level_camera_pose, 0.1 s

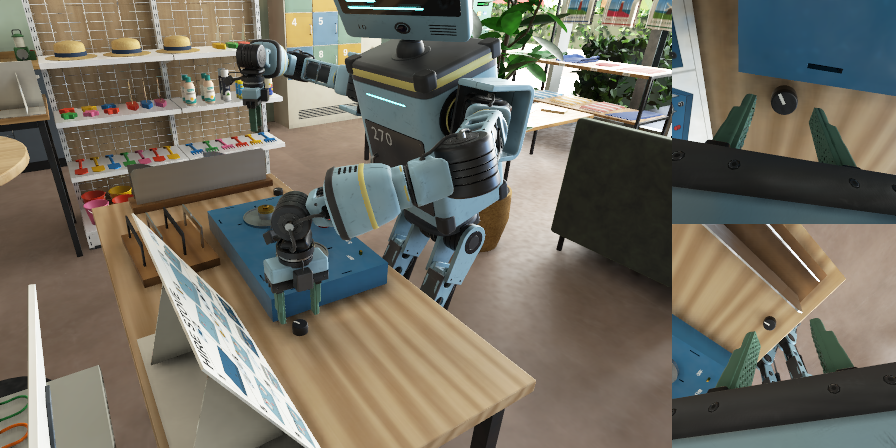R -254 399 1457, -1 100 -1, 6 1 100, 54. L -72 568 724, 1 100 -2, 90 0 43, 58. Base. Camera 614, 0 46 89, 100 0 0
R437600614499600499506501600054 L482642431501600498590500543058 B500500500

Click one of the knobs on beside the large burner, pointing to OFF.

R436600614 L482644431
